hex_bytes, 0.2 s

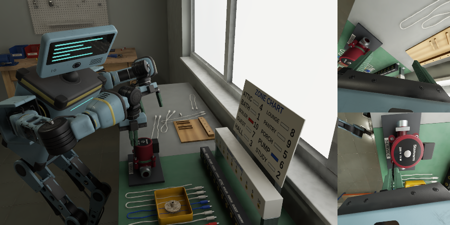R -165 570 1006, 0 100 0, 95 0 31, 4. L -104 538 1296, 24 94 -25, 71 0 70, 110. Base. Camera 737, -1 40 92, 100 4 0

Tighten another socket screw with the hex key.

8097E67F47FE801D9EFF6800800800800800800005800800800
